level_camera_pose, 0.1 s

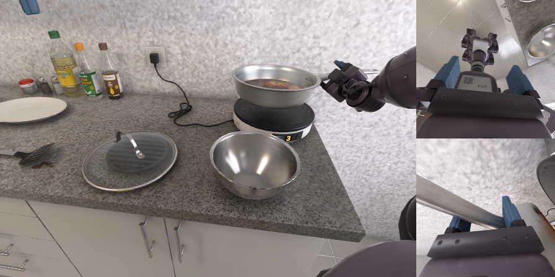R 397 242 698, -7 1 100, -58 81 -5, 61. L -197 9 189, 0 100 0, 80 0 60, 94. Camera 1343, 0 58 82, 100 0 0
R599560424493501600442581495061 L451502297500600500580500560094

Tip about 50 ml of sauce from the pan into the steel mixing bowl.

R596559423483501598437576488052
